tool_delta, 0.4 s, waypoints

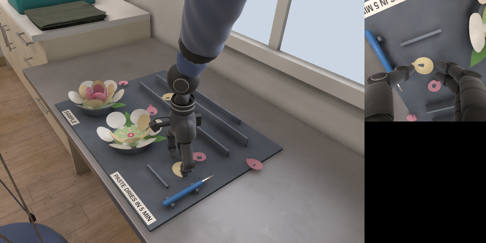R 14 593 613, 1 100 0, -26 0 97, 51, tips 0 -37 176, 15 36 178, -15 36 178. Base. Camera 634, 2 60 80, 100 -3 0

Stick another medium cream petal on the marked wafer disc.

R500494509500500500500t500501500i500499500m500500500
